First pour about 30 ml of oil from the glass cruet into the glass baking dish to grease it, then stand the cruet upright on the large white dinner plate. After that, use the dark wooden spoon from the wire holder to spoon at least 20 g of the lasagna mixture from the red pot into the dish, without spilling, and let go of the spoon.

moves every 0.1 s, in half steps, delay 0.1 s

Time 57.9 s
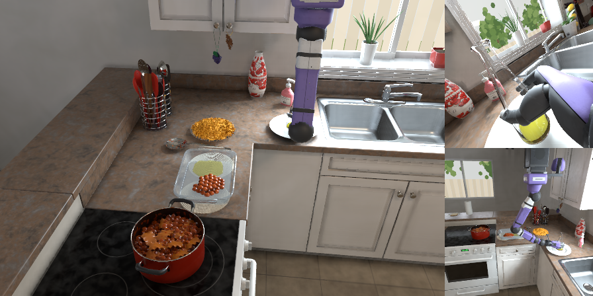C533 R598733692466532588590484541052t525507623i519574624m503574624r487575619l472570608e575684564

hold
hold
hold
hold
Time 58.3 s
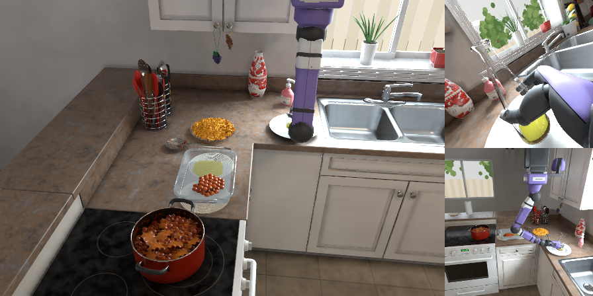C533 R598734692466532588590484541052t525507623i519574624m503574624r487575619l472570608e575684564

hold
hold
hold
hold
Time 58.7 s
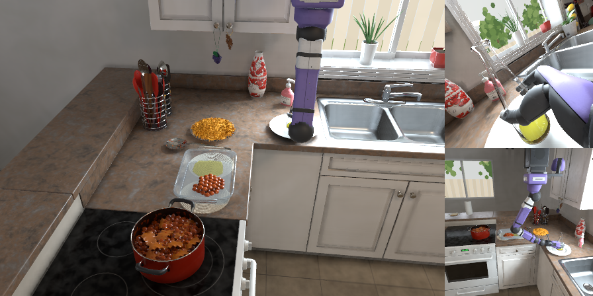C533 R598734692466532588590484541052t525507623i519574624m503574624r487575619l472570608e575684564

hold
hold
hold
hold
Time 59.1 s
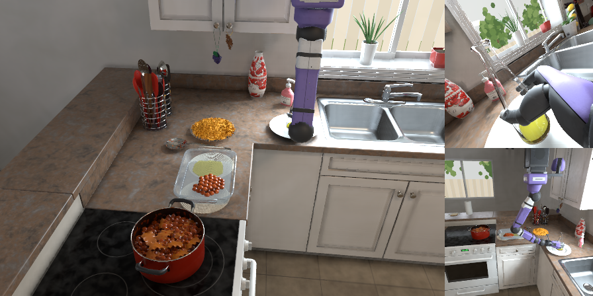C533 R598733692466532588590484541052t525507623i519574624m503574624r487575619l472570608e575684564

hold
hold
hold
Rl501496500
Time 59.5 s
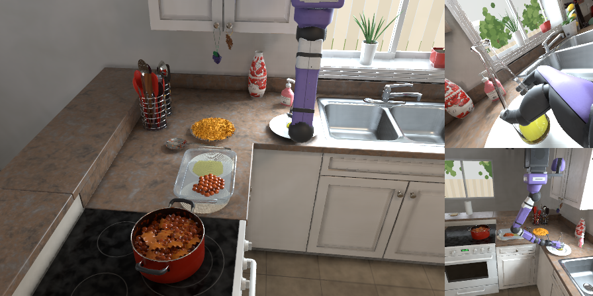C533 R598733692466532588590484541052t525507623i519574624m503574624r487575619l472570608e575684564

hold
hold
hold
hold
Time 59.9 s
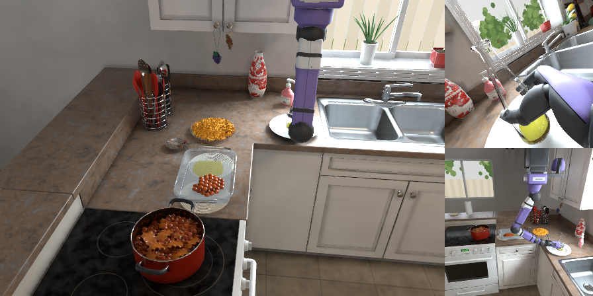C533 R598733692466532588590484541052t525507623i519574624m503574624r487575619l472570608e575684564

hold
hold
hold
hold
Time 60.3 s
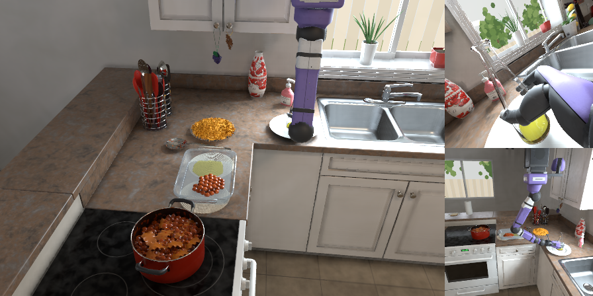C533 R598733692466532588590484541052t525507623i519574624m503574624r487575619l472570608e575684564

hold
hold
hold
hold
